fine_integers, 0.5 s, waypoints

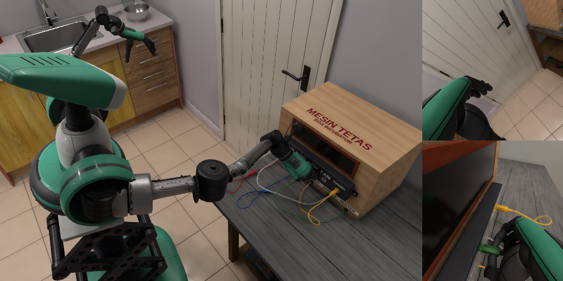R 752 -216 99, 49 5 -87, 12 -99 0, 2, tips 17 35 105, 18 58 107, 7 45 63, -10 43 56, -22 42 51. L 346 465 382, 0 0 -100, -100 0 0, 96, tips 15 12 123, 21 -106 124, 4 -106 125, -13 -107 122, -28 -104 102. Base. Camera 127 -779 1043, 28 66 -69, 90 -43 -5
75182,-21599,9897,-30080,-1761,-7968,223,1668,3450,10549,1832,5835,10748,665,4511,6291,-978,4256,5596,-2189,4184,5112,34555,46491,38235,22203,-22222,4,9600,1504,1200,12308,2111,-10567,12423,397,-10620,12530,-1255,-10690,12154,-2815,-10438,10221,0,0,0

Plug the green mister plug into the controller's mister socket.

74609,-21418,11379,-30076,-1743,-7977,919,1631,2866,10685,1789,6405,10750,668,4430,6356,-1066,4216,5604,-2155,4183,5116,34561,46551,38205,22203,-22218,13,9600,1504,1200,12308,2111,-10566,12423,397,-10620,12530,-1255,-10690,12154,-2815,-10438,10222,0,0,0
